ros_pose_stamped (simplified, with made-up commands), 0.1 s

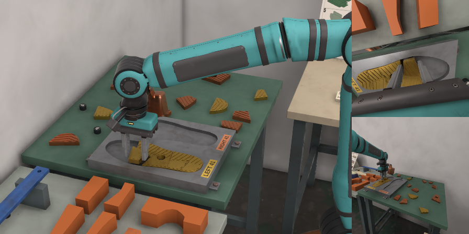R 593 238 51, 0 0 -100, 99 14 0, 39. Camera -86 1304 930, 40 -76 -52, -89 -46 -1
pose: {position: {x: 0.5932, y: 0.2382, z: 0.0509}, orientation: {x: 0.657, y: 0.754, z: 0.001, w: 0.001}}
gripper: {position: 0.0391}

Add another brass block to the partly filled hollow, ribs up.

pose: {position: {x: 0.5902, y: 0.2383, z: 0.0475}, orientation: {x: 0.657, y: 0.754, z: 0.001, w: 0.001}}
gripper: {position: 0.0294}
